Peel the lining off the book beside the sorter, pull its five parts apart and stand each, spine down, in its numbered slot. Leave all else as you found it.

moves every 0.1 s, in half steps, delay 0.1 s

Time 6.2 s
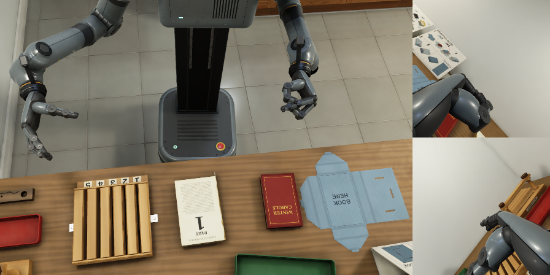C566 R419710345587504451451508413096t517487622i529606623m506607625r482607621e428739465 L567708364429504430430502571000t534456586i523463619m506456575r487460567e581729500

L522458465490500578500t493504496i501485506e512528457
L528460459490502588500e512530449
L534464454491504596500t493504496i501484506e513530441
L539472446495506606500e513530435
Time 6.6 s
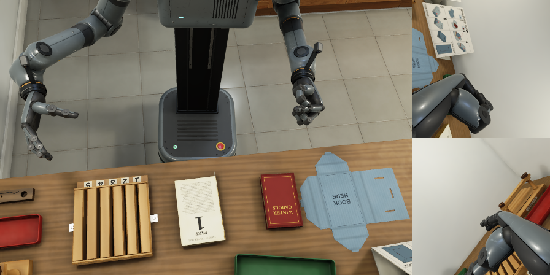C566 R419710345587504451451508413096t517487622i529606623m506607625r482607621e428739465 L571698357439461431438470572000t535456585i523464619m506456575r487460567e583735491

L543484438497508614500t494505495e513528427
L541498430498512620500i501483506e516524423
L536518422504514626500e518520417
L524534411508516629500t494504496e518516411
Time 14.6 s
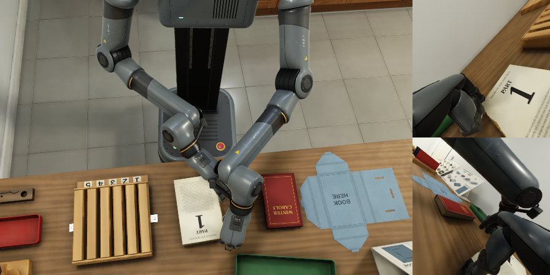C566 R526768333532589467560455434089t519491622i528596625m506597625r483597621e438742431 L531772293500600495519505598000t523456581i524444626m506456575r487460567e578723398

Rt491522502 Li498522491
R498498490t491523502 Li498524490
Rt491524501 Li498525489 B499500500
Rt490525501 Li498526489 B491500500
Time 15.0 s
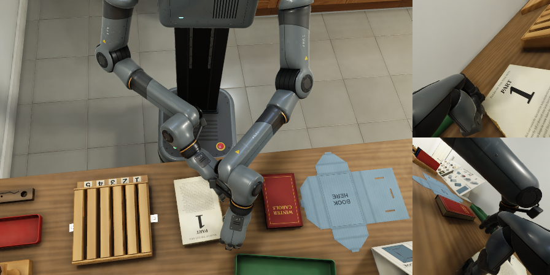C566 R526768333532589468560455434088t519492623i528596625m506597625r483597621e438742431 L531772293500600495519505598000t523456581i524443627m506456575r487460567e578723398

Rt490525501 Li498528488 B477500500
Rt491525501 Li498529487 B461500499
Li497531486 B450500496
Rt494525501 B447501496
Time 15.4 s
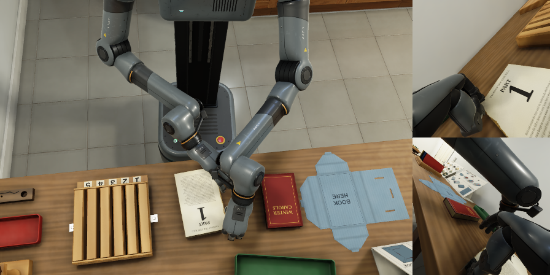C566 R526769343532590469561456434085t515495623i528596625m506597625r483597621e437742439 L532772303500600496518504598000t523456581i524444627m506456575r487460567e579723407

Rt495525501 Li497532485 B449501496
Rt495527501 Li497532484 B457501497
Li497532484 B472501498
Rt494530502 Li498532483 B489501499
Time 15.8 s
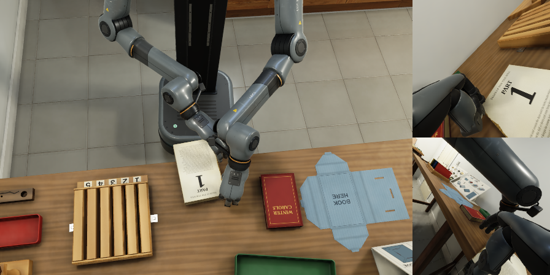C566 R524768366531589468560455434088t517492622i528596625m506597625r483597621e436742462 L530771325500600495518505598000t523456581i524448625m506456575r487460567e577723429

Rt494531502 Li498532482
Rt494533502
Rt493535501 Li498529483
Rt492537501
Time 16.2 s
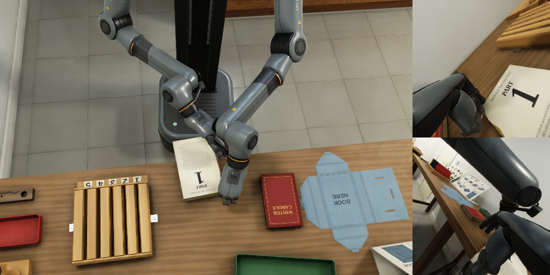C566 R524769367531590469560456433091t519489622i528596625m506597625r483597621e436742465 L529772325500600495519505598000t523457581i523453624m506456575r487460567e577723431

Rt491538501
Li498528483
Rt490537500
hold
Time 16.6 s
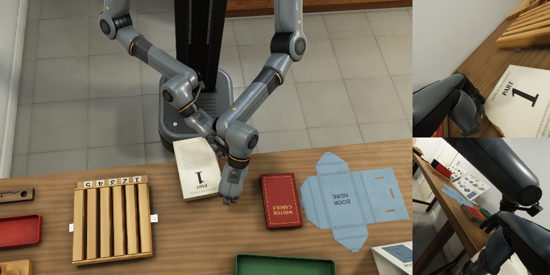C566 R524769367531590469560456433089t519491623i528596625m506597625r483597621e436742465 L530772325500600495519505598000t523457581i523453624m506456575r487460567e577723431

Rt490537500
Rt490536500 L493510514 B500500500
Rt490536500
hold
Rt490535500 Li498529482
R503494488 L494508508
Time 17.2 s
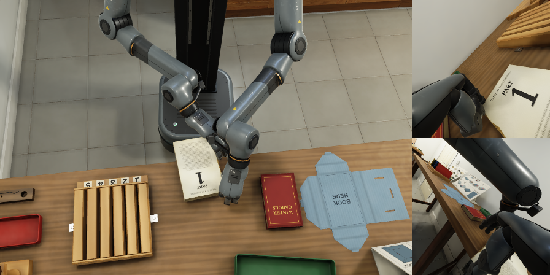C566 R524769367531590469560456433088t518492623i528596625m506597625r483597621e436742465 L530772325500600495519505598000t523457581i524452624m506456575r487460567e577723431

R500494496 L494508502
R500494506t491534500 L496508494
R497494512t492531500 L499504486
R495492518t494526500 L499500482i498524484
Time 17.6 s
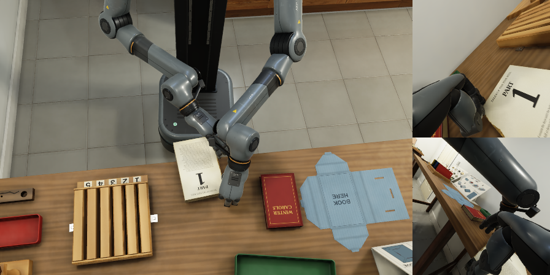C566 R524769369531590468560455434081t513499624i528596625m506597625r483597621e436743467 L530773324500600496519504598000t523457581i523457622m506456575r487460567e576722430

R495494520494496500500t500511500i500497500m500498500r500498500 L501496482i498522484
R499496518492494506500t505494500i499492500m500492500r501492500 L506472490i499520485
R501496514487492513500t507486499i499488500m500488500r501488500 L512444503i499515488
R501498518483490521500t505486499i499488500m500488500r501488500 L523436529496498504500i499510493
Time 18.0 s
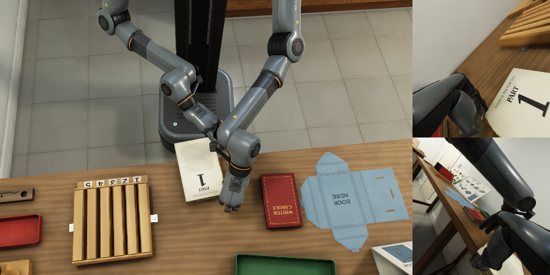C566 R523768372531589466562454437063t511514624i528593625m506594625r483594621e434743470 L531771320500600497519503598000t523458581i522468616m506456575r487460567e574719427

R501498520481490523500t503492499i499488500m500488500r501488500 L533446558492494506500i500494504
R503498518483490521500i499489500m500488500r501488500 L535466568490492508500i501491506
R501498512485492517500t501509501i500497500m500499500r500495500 L527482563490494508500i501491505
R500498508487494515500t500503500i500499500m500499500 L523494559492494506500t501498499i501494503
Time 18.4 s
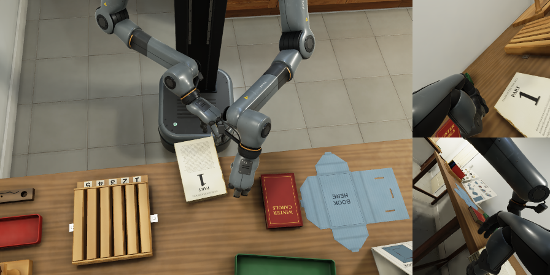C566 R523767376520588456573457447062t517500623i526578625m506579625r485578621e432742471 L537759329496600491516510598000t523458581i523462620m506456575r487460567e586725436

R500500508489494513500t500507500i500497500m500497500r500498500 L521498557492494506500
R500500510491494514500t500509500r500497500 L523498557492494506500i500498501
R501498512489494513500t500512500 L523496559492494506500e533520562
R502498510489494513500t500512500i500499500m500498500 L523496559492494506500
